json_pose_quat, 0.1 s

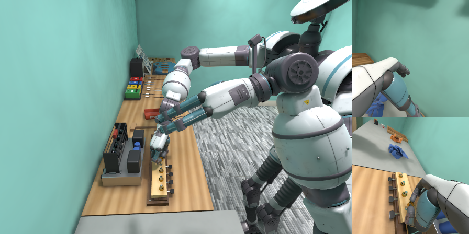R 673 -18 78, -1 1 -100, 65 76 0, 6, tips 24 39 134, 27 73 135, 9 56 79. L 660 298 507, 60 -57 -56, -71 -70 -5, 119, tips 21 14 152, 30 -130 154, 6 -130 154. Base. Camera 764 724 738, -18 -85 -49, -98 19 3
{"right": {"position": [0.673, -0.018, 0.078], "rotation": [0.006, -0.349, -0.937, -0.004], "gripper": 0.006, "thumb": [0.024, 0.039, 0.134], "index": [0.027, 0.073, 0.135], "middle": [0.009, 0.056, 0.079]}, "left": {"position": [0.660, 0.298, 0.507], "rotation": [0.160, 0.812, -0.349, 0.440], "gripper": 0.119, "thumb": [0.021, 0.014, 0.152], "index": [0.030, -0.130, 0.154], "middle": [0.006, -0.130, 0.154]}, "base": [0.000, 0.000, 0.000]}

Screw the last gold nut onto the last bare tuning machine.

{"right": {"position": [0.674, -0.018, 0.074], "rotation": [0.005, -0.349, -0.937, 0.002], "gripper": 0.000, "thumb": [0.025, 0.044, 0.132], "index": [0.028, 0.067, 0.133]}}
